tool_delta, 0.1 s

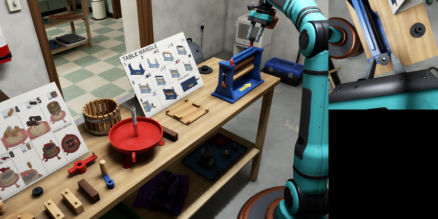R 431 530 1442, -30 93 -21, -60 -2 80, 43. Base. Camera 765, -2 55 84, 100 4 0

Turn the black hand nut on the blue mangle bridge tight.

R501502503516477447500 B500500500
